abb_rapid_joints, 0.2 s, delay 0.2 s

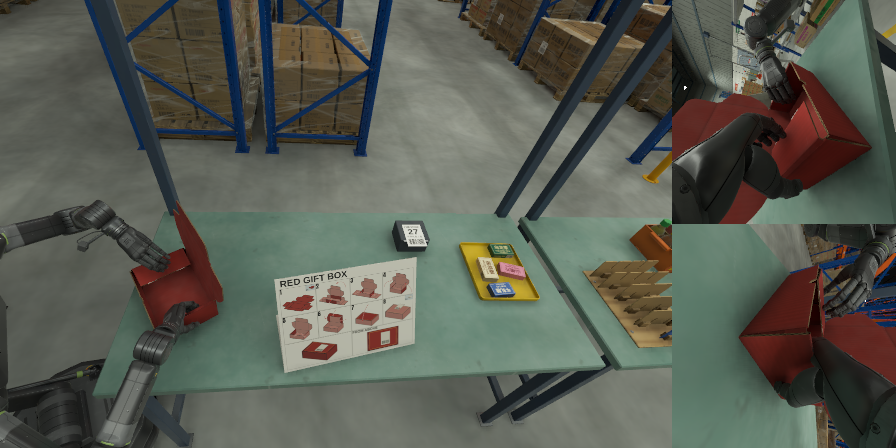R joints 48 51 -30 114 79 -63 -65, 532 -185 25, 61 7 -79, -5 100 4, 3, tips 15 38 124, 21 56 123, 4 57 125, -12 58 121, -27 58 109. L joints 65 34 -42 121 63 -72 -25, 501 46 92, 51 -10 -85, -10 98 -17, 70, tips 15 -5 124, 20 -88 125, 4 -91 125, -12 -89 121, -26 -88 110. Torso joints 174. Base. Camera 539 -803 1014, 45 54 -71, 82 -56 9
T_ROB_R: MoveAbsJ [48.2,50.8,-29.6,113.6,79.0,-62.8,-64.7], vmax, fine, tool0;
T_ROB_R: g_MoveTo 3.4;
T_ROB_R: Set_thumb [15.0,38.1,123.8];
T_ROB_R: Set_index [20.6,56.2,123.1];
T_ROB_R: Set_middle [4.4,56.8,125.3];
T_ROB_R: Set_ring [-12.3,57.6,121.2];
T_ROB_R: Set_little [-27.2,58.0,108.8];
T_ROB_L: MoveAbsJ [65.3,34.3,-41.9,120.6,63.2,-72.1,-24.9], vmax, fine, tool0;
T_ROB_L: g_MoveTo 69.7;
T_ROB_L: Set_thumb [14.9,-5.0,124.2];
T_ROB_L: Set_index [20.4,-88.2,125.4];
T_ROB_L: Set_middle [4.2,-91.3,125.2];
T_ROB_L: Set_ring [-12.3,-89.2,121.3];
T_ROB_L: Set_little [-26.4,-87.5,109.6];
Set_torso [173.9];
Set_base [0.0,0.0,0.0];

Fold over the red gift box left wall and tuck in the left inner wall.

T_ROB_R: MoveAbsJ [47.2,50.9,-29.3,113.7,79.1,-61.6,-65.5], vmax, fine, tool0;
T_ROB_R: g_MoveTo 0.0;
T_ROB_R: Set_thumb [19.1,75.4,102.7];
T_ROB_R: Set_index [20.2,42.3,117.0];
T_ROB_R: Set_middle [4.6,44.0,119.0];
T_ROB_R: Set_ring [-11.7,52.2,119.1];
T_ROB_R: Set_little [-26.9,55.9,108.4];
T_ROB_L: MoveAbsJ [65.4,32.7,-46.4,118.2,60.3,-73.0,-28.4], vmax, fine, tool0;
T_ROB_L: g_MoveTo 57.4;
T_ROB_L: Set_thumb [15.0,-15.4,124.2];
T_ROB_L: Set_index [20.9,-83.7,125.3];
T_ROB_L: Set_middle [4.2,-85.9,125.3];
T_ROB_L: Set_ring [-12.3,-82.9,121.3];
T_ROB_L: Set_little [-27.3,-85.1,109.2];
Set_base [0.0,-0.1,0.0];
